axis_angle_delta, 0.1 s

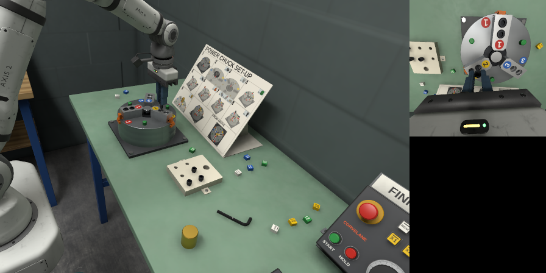R 578 155 1026, 1 0 -100, -3 100 0, 15. Base. Camera 146 -556 1474, 55 60 -58, 79 -61 12

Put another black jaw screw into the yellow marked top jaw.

position: 0.0 0.1 -1.1; rotation: -0.01 1.00 0.02 0.5; gripper: 0.0
base: 0.0 0.0 0.0
